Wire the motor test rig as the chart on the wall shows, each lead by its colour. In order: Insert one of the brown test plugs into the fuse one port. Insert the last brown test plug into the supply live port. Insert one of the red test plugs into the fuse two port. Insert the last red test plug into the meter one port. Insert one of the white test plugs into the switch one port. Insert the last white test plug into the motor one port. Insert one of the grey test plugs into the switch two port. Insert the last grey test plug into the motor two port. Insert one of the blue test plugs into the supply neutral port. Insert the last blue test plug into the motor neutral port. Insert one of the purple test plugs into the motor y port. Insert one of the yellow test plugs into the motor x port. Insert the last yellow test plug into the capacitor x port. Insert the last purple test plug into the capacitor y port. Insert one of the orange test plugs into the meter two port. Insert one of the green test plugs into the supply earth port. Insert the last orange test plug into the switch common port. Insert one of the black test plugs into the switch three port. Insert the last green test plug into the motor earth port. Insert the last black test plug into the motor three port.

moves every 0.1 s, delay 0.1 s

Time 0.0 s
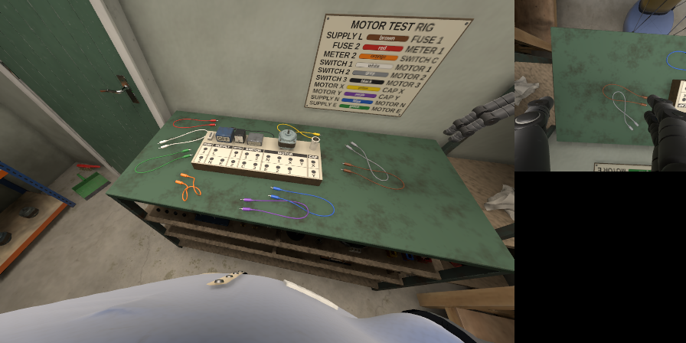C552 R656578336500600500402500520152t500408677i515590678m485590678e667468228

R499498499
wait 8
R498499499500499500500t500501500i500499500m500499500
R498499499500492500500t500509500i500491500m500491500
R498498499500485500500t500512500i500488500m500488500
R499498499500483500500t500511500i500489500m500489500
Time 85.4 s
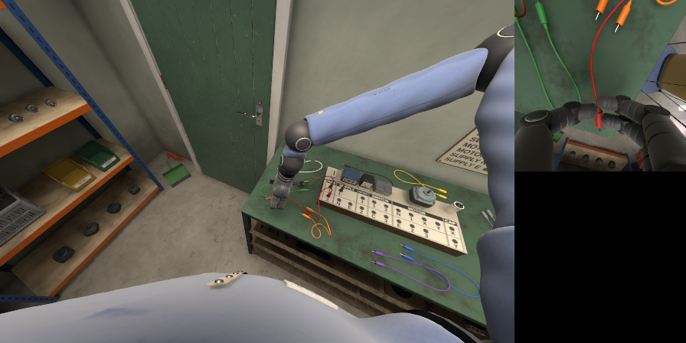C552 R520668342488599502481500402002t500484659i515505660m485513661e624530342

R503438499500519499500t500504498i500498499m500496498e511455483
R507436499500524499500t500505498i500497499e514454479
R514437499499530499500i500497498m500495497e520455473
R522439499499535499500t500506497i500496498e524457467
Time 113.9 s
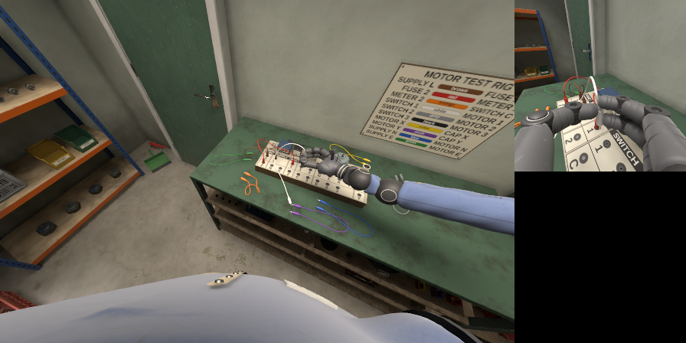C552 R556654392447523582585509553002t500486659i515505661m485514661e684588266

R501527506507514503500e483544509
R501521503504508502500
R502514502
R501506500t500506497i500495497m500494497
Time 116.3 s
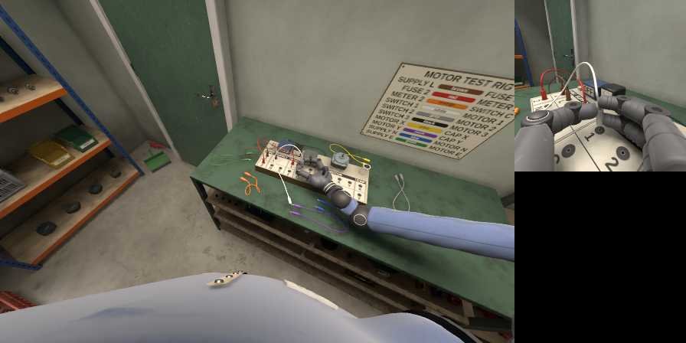C552 R558668395457511590590505542002t500485659i515506660m485514661e677606269

R499502500
R499503499e500498502
R500503498i500496498m500496498
Rt500505497i500495498m500495498
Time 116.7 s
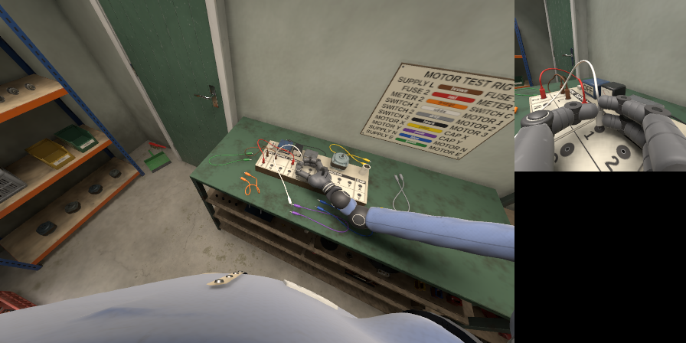C552 R558669395457510590590505542002t500485659i515506661m485514661e677606270

R499502499i500495497
Rt500506496i500494497m500494497
Rt500507496
Rt500509495i500493496m500492496
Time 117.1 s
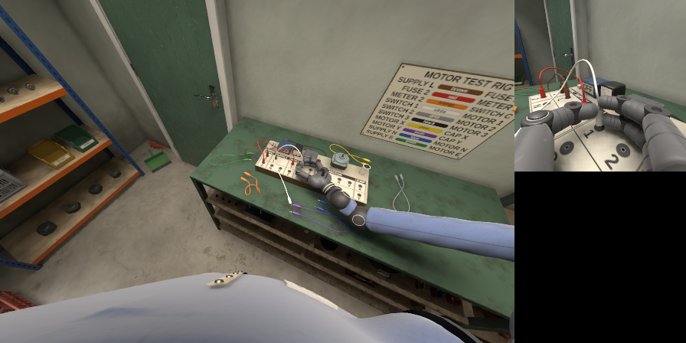C552 R558670395458511590591505542002t500485659i515505661m485513661e677607270

Rt500514492i500489493m500489494
R499501498t500516489i500487491m500486492
R499503498t500516489
R499506498t500516489i500487492
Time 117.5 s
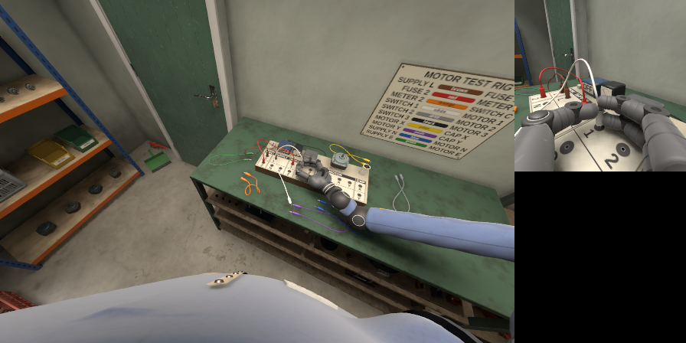C552 R558670395458510590591505542001t500486659i515505660m485513661e677607270

R499508497
R499509497
R498508498
R498506499
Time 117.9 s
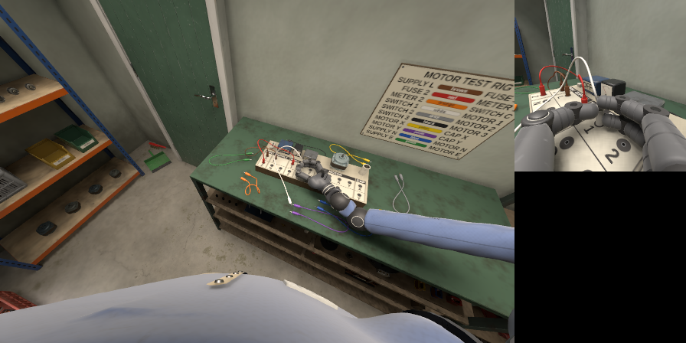C552 R558672395458510590591505542000t500486659i515504660m485514661e676608270

R498506498
hold
R499507498
hold
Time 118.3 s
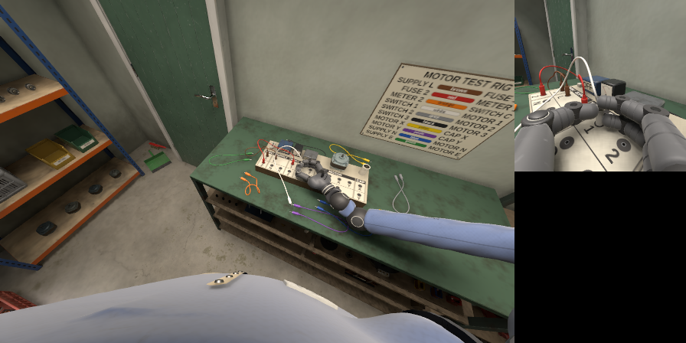C552 R558672395457510590591505542000t500486659i515504660m485514661e676608270

hold
hold
R499502498t500515490i500490493m500487492
R499499498t500506495i500500497m500495496
R499498498t500496499i500512499m500504498
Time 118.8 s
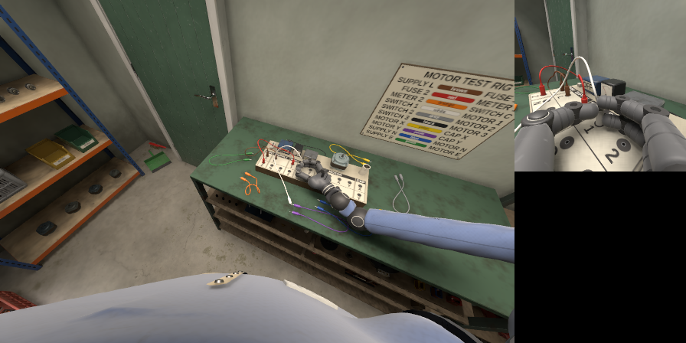C552 R558671394458511590591505542001t500486659i515505660m485514661e676608269

R499498497t500492500i500516500m500507499
R499498496t500491501i500515501m500508500
R499498497t500494500i500509501m500505501
R499498498i500503500
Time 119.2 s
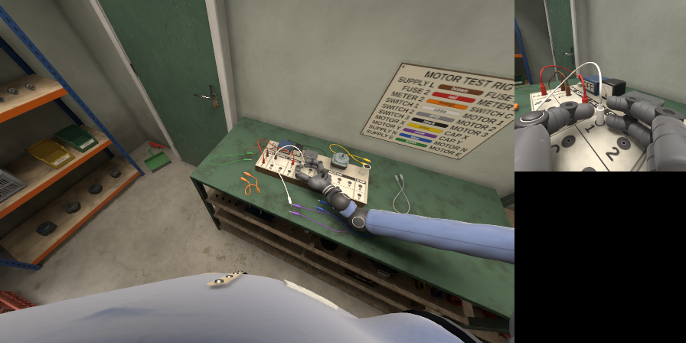C552 R558671393458511590591505542021t500478659i515521660m485521660e677608269

Rt500500499
Ri500499500
Rt500501500
hold
R501498496
R503497492
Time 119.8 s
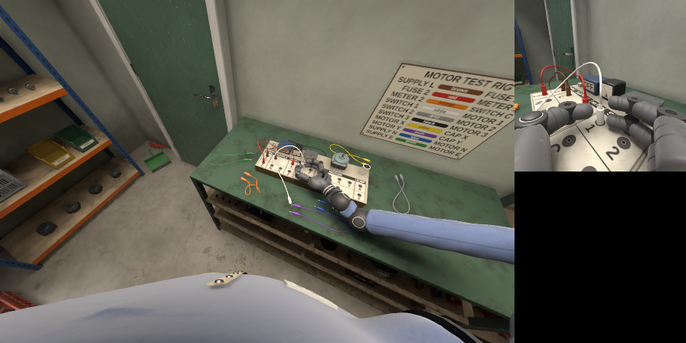C552 R559671393457511590591505542020t500478658i515520660m485521660e677607268

R506492484e509490488
R509487475500498500500e514483481
R512480469498492499500
R511474468496486498500
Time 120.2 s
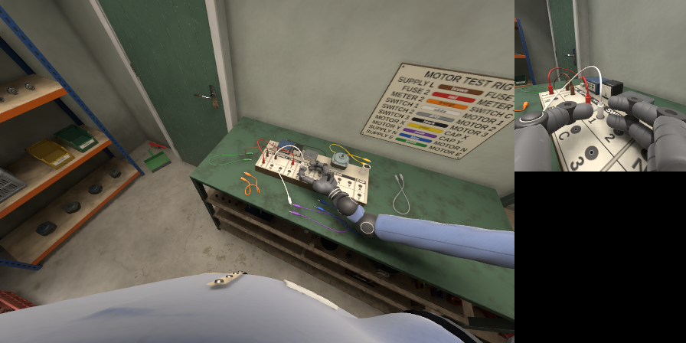C552 R563666383453512587588505547020t500478658i515520660m485521660e683599259

R504475477495479496500e522458464
R498480486495473494500e516467471
R498482490494470494500e510473484
R498483493494469493500e505475502
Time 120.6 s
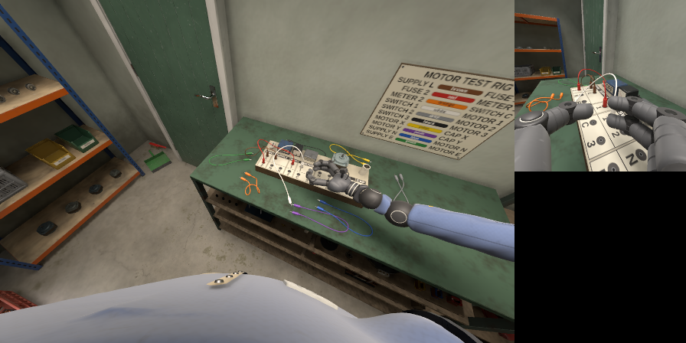C552 R563657375427522565567504574020t500478658i515520660m485521660e690584248

R496485495494467491500
R495486497495466490500
R495487497496466489500
R495489497497467489500e486472558
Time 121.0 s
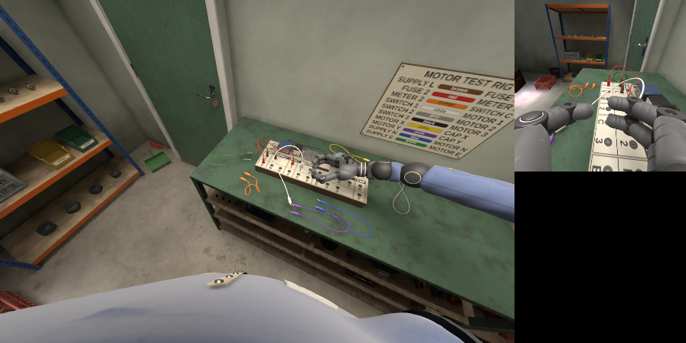C552 R561652371410537522525503597020t500478658i515520660m485521660e689575261

R494489498499467489500e480474566
R494490499500467490500e473482568
R493492498501469490500e468487566
R492494498502471491500e464482567
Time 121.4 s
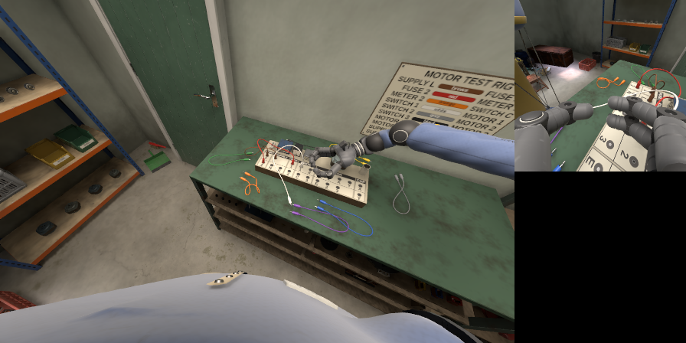C552 R559650369415549480478502598020t500478658i515520660m485521660e679567287

R492495497502471491500e458469571
R492495497503470491500e450459572
R491495498505470492500e445451569
R491496497506470492500e440449564
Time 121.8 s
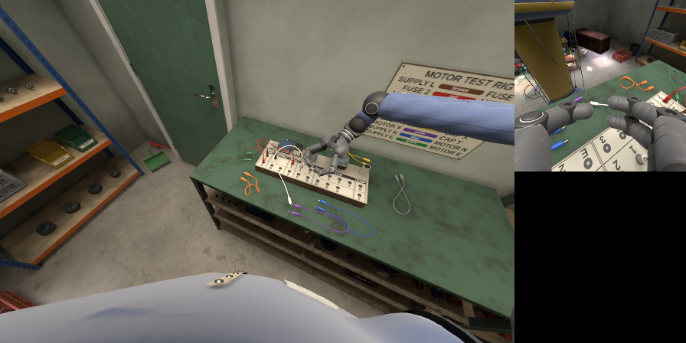C552 R557648366436560451440501580020t500478658i515520660m485521660e661551314

R492496497506470492500
R492497496507468493500
R492497496509467494500
R491497495510466495500e439470536
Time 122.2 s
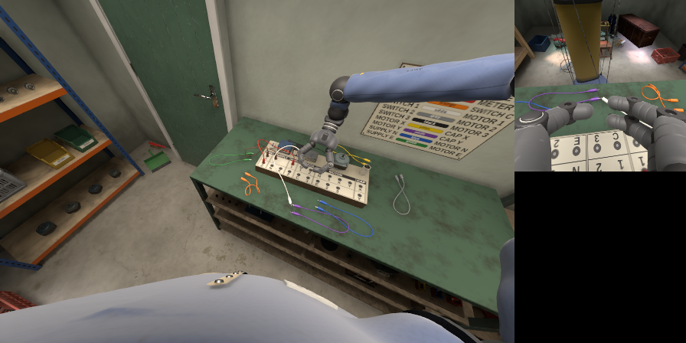C552 R556648364469571437411501545020t500478658i515520660m485521660e636532335

R490497492512459496500e440477532
R489498491513454498500
R488497490515450500500
R489497489515448503500
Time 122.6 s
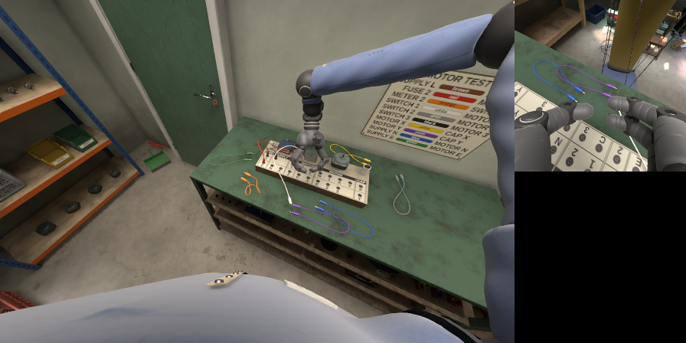C552 R554648361511583446402500479020t500478658i515520660m485521660e614519344

R490497488514449506500e472464501
R492498488512450508500e486468495
R493498489510450511500e500475490
R493498489507450513500e514480486
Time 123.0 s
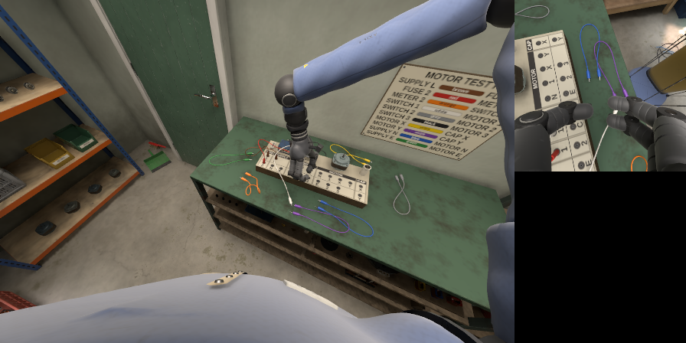C552 R551648357530593481446500416020t500478658i515520660m485521660e608504343

R494498489504451513500e524487484
R494500489502452514500e534494481
R494501491500454514500e539500479
R494501491498457512500e540505480
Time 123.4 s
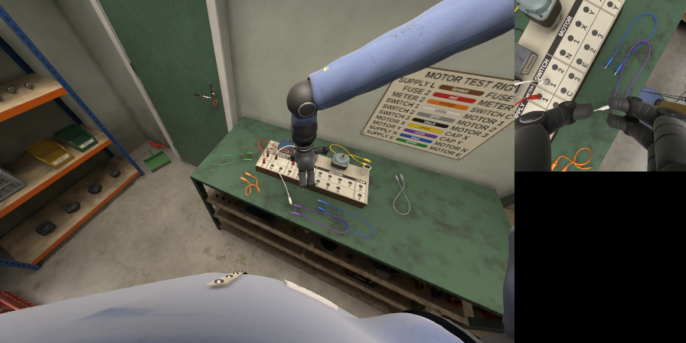C552 R548648354517599503518500402020t500478658i515520660m485521660e619500335

R494504491496459511500e536510483
R494507492494459510500e531513486
R494509492494459509500e524514490
R493513492493459507500e514513497
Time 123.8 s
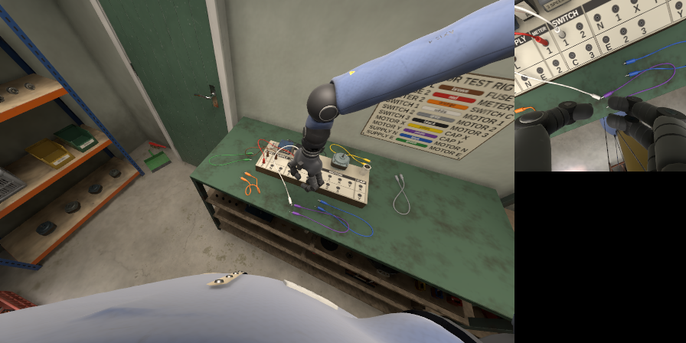C552 R545652350501600500573499432020t500478658i515520660m485521660e630504330

R492516492493457505500e502514505
R490522490493456504500e490515513
R490528488494456502500e480514519
R491528489497462501500e483525519
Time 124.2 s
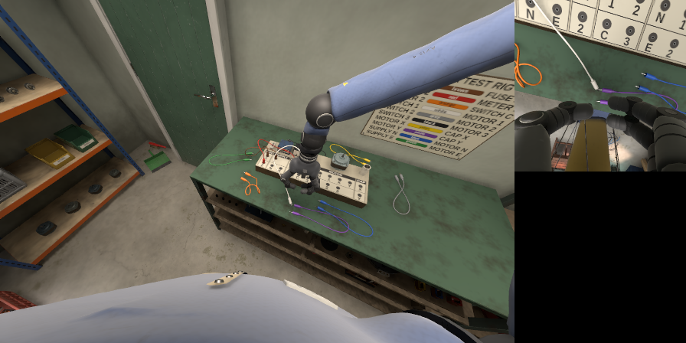C552 R542662346500599489600500493020t500478658i515520660m485521660e625509336

R493521491499473500500e496532513
R497512494500485500500
R498504497
R499500499500499500500
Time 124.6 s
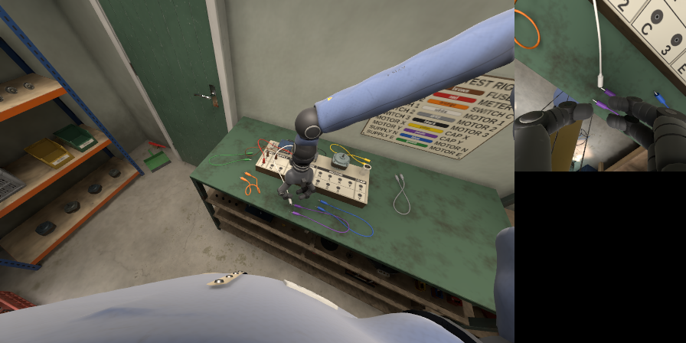C552 R540668343503599488598500519020t500478658i515520660m485521660e623517340

hold
hold
R498503503503500500500
R497511507507500501500e509517500
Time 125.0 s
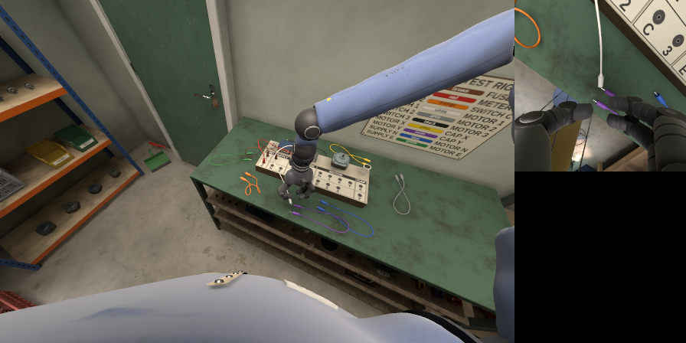C552 R540669344502599490598500520020t500478658i515520660m485521660e623518340

R495520512510499502500e517536500
R495529517514498503500e517542500
R495531517514499503500e510535501
R495527511510500502500e507527501
